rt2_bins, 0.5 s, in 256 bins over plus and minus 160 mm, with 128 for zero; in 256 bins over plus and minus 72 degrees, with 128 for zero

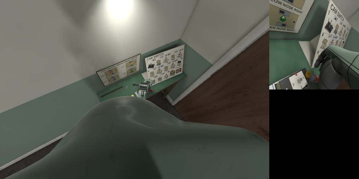R 520 -231 102, 2 -2 -100, 75 -66 3, 15, tips 23 32 129, 23 80 131, 8 53 89, -13 48 79. Camera 91 -14 965, 44 -10 -89, -22 -98 0

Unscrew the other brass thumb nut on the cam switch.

0 129 130 104 128 128 128 222 128 128 128 128 128 128 128 128 128 128 128 128
